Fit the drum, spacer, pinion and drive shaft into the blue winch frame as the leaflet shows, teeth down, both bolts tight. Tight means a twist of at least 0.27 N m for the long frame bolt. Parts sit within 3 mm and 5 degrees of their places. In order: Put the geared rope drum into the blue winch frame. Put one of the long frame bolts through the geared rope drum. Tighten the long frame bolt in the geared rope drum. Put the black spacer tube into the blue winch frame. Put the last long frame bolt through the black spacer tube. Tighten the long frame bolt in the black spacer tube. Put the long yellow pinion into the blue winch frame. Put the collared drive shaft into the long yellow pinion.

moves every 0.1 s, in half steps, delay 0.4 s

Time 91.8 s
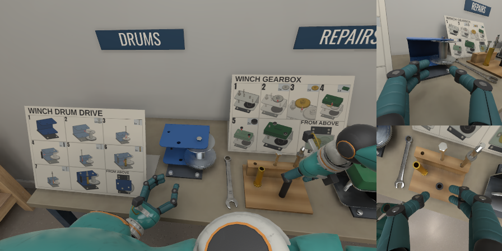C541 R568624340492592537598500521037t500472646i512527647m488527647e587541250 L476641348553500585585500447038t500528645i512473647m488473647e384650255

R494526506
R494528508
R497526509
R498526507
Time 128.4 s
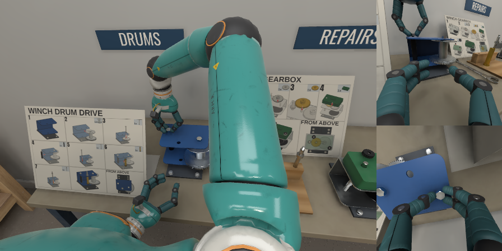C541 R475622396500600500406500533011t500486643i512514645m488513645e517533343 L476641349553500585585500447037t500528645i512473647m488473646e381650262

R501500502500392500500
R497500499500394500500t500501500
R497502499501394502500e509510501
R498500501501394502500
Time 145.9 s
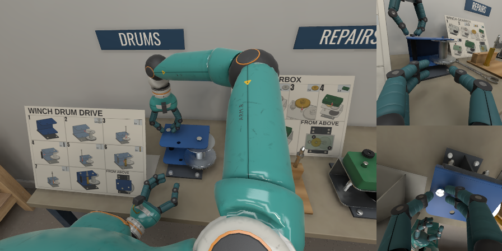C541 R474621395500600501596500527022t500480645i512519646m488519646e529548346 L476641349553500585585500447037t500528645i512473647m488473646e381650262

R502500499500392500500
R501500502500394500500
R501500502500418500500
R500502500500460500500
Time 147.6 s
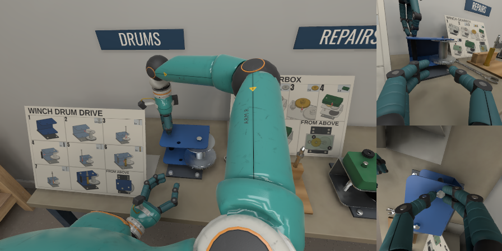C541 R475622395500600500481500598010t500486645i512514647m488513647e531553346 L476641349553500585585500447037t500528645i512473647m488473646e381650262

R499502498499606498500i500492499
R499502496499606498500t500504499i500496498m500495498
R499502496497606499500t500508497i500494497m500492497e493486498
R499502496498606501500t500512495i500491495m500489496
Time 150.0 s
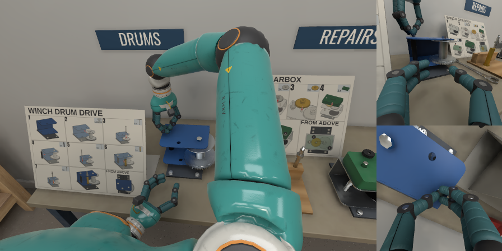C541 R474621396500600501406500465000t500492643i512508646m488506645e522537344 L476641349553500585585500447037t500528645i512473647m488473646e381650262

hold
hold
hold
Rt500501499i500497498m500499499
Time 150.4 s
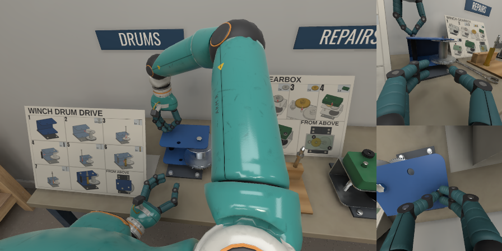C541 R474621396500600500405499531000t500492643i512508646m488506645e519534343 L476641349553500585585500447037t500528645i512473647m488473646e381650261

Rt500493501i500505499m500507500
Rt500488502i500510500m500512501
Rt500487503i500511501m500512502
R502504499500500500500t500488503
R500500500t500496501
Rm500501500
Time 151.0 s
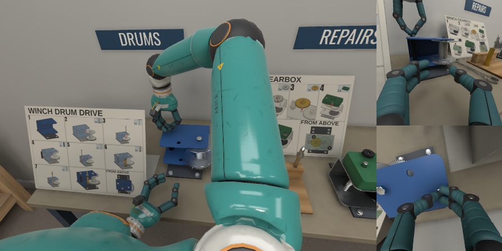C541 R475621396499600500405499532000t500492643i512508646m488508645e519534343 L476641349553500585585500447037t500528645i512473647m488473646e381650262

R500500500500492500500t500502500
R500500500500460500500
R499498503500426500500
R498498501500412500500
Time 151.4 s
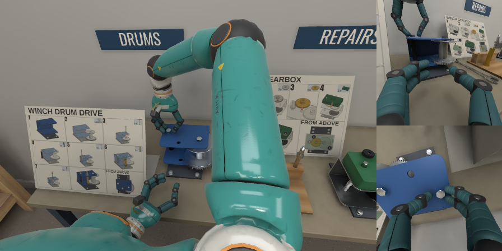C541 R475622395500600500405500532024t500478646i512519647m488519647e519534343 L476641349553500585585500447037t500528645i512473647m488473646e381650262

R498498501501408502500
R500500500501408502500
R499500503500406500500
R498500501500406500500e503510503
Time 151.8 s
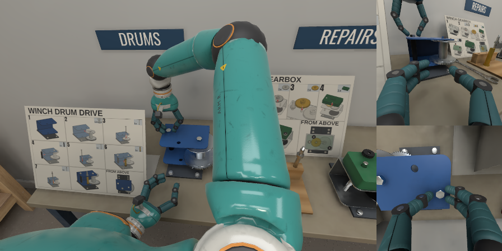C541 R475621395500600500400500504022t500480646i512519647m488519647e520535343 L476641349553500585585500447037t500528645i512473647m488473646e381650262

R498498501500408500500
R498498501500408500500
R500502500498408501500
R500500500501406502500
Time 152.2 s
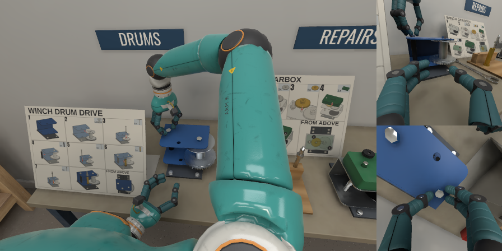C541 R475621396500600501421500439022t500480646i512519647m488519647e523539344 L476641349553500585585500447037t500528645i512473647m488473646e381650262

R497500499501414502500
R497500499500446500500
hold
R500500500
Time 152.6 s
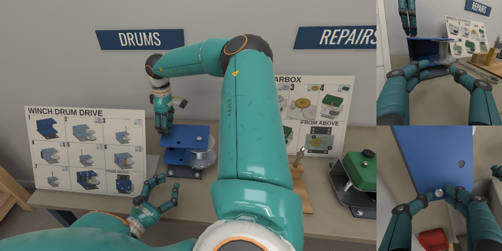C541 R474621396500600500479500402022t500480646i512519647m488519647e524541345 L476641349553500585585500447037t500528645i512473647m488473646e381650261

R500500500500500500500
hold
Rt500505500i500496500m500496500
R501502502500492500500t500506500i500495500m500495500
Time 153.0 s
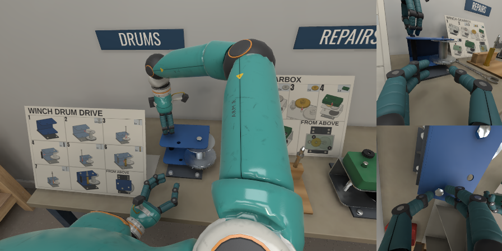C541 R474621396500600500520500402022t500480646i512519647m488519647e526543345 L476641349553500585585500447037t500528645i512473647m488473646e381650262

R501502504500484500500t500506500i500495500m500495500
R501502502500488500500t500506500i500495500m500495500
Rt500506500i500495500m500495500
Rt500506500i500494500m500495500
R500500500500506500500t500500499i500494500m500495500
R500500500500540500500i500494500m500495500
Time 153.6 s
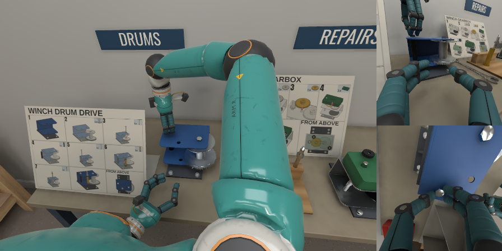C541 R474621396500600500526500403013t500485646i512515647m488515647e526543345 L476641349553500585585500447037t500528645i512473647m488473646e381650262

R500502500500578500500i500494499m500495500
R500502500500596500500t500506499i500497499m500498499e489484497
R501502502500600500500t500509498i500496498m500496498
R501502502500600500500
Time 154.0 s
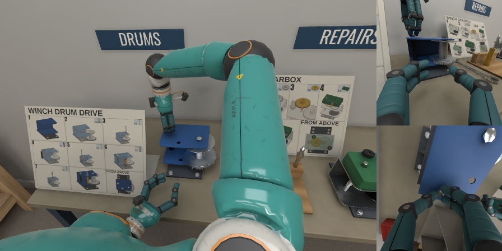C541 R474621396500600501526501403004t500489647i512510647m488510647e526543345 L476641349553500585585500447037t500528645i512473647m488473646e381650262

R501504502500600500500t500506497i500495497
R501504502499598498500t500505498m500495497
R499502503499592498500i500494497m500494497
R499502503500558500500t500506497i500493497m500493497
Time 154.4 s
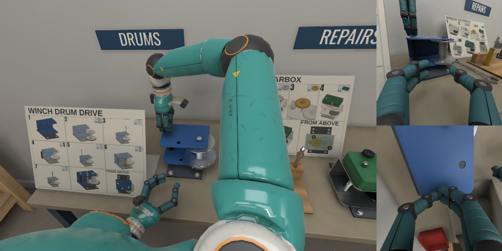C541 R475621396500600501462500408000t500491645i512508647m488508647e524540345 L476641348553500585585500447037t500528645i512473647m488473646e381649261

hold
Rt500508496i500492496m500492496
hold
hold
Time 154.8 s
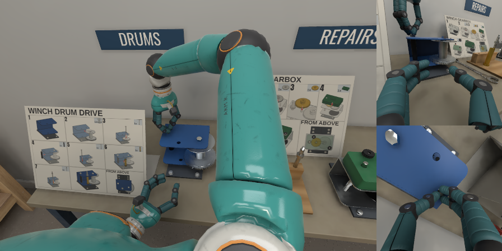C541 R475621396500600500410500456000t500493644i512508647m488509647e522538344 L476641348553500585585500447037t500528645i512473647m488473646e381649261

Rt500503498i500497498m500497498
Rt500493500i500506499m500505499
Rt500486501i500512500m500511500
Rt500484502i500513500m500512501
R501502502500500500500t500488502i500510501
Rt500496500i500504500m500504500
Rm500501500
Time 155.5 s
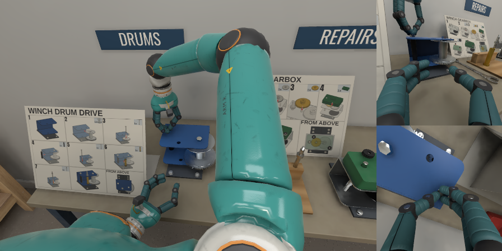C541 R475621396500600500407500464000t500493643i512508646m488509646e522538344 L476641348553500585585500447037t500528645i512473647m488473646e381649261

R500498500500494500500t500501500
R500496500500462500500e500498500
R500496500500426500500
R498498501501410502500
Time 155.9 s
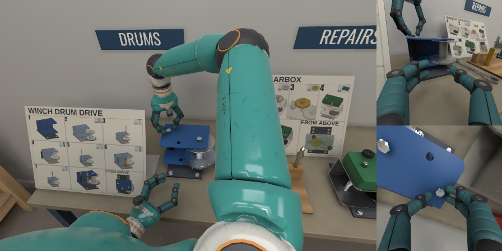C541 R475621396500600500406500465026t500478646i512521647m488520647e522538344 L476641349553500585585500447037t500528645i512473647m488473646e381649261

R498498501501408502500
R500498500500408500500
R500498500500408500500
R498498501500406500500
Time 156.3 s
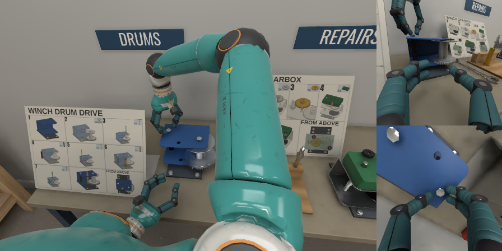C541 R475620396500600500420500440025t500478645i512521646m488521646e522538344 L476641349553500585585500447037t500528645i512473647m488473646e381650261

R498500501500406500500
R498500501501408502500
R500500500501408502500e506504500
R499498498500408500500
